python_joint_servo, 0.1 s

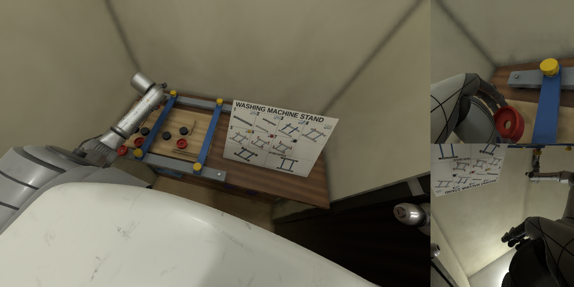R joints -58 13 -19 94 -10 101 -120, 80 -290 192, 44 -35 82, 51 85 9, 104, tips 9 -10 133, 25 112 135, 7 113 135, -11 113 131. L joints 11 43 -6 92 12 -82 62, 582 591 104, -2 -1 -100, -60 -80 2, 50, tips 13 -18 134, 26 -84 136, 7 -84 135, -11 -47 60. Torso joints 855. Base. Camera 115 28 718, 49 20 -85, 38 -93 0
right.servo_j([-1.021, 0.220, -0.323, 1.635, -0.179, 1.757, -2.098])
right.gripper.move(0.104)
right.move_thumb(0.009, -0.010, 0.133)
right.move_index(0.025, 0.112, 0.135)
right.move_middle(0.007, 0.113, 0.135)
right.move_ring(-0.011, 0.113, 0.131)
left.servo_j([0.200, 0.745, -0.111, 1.607, 0.203, -1.424, 1.090])
left.gripper.move(0.050)
left.move_thumb(0.013, -0.018, 0.134)
left.move_index(0.026, -0.084, 0.136)
left.move_middle(0.007, -0.084, 0.135)
left.move_ring(-0.011, -0.047, 0.060)
torso.move(0.855)
base.move(0.000, 0.000, 0.000)

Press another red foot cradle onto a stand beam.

right.servo_j([-1.020, 0.220, -0.323, 1.635, -0.178, 1.757, -2.098])
left.servo_j([0.343, 0.773, -0.133, 1.361, 0.257, -1.289, 1.001])
left.gripper.move(0.035)
left.move_thumb(0.015, -0.053, 0.125)
left.move_index(0.024, -0.066, 0.132)
left.move_middle(0.006, -0.066, 0.130)
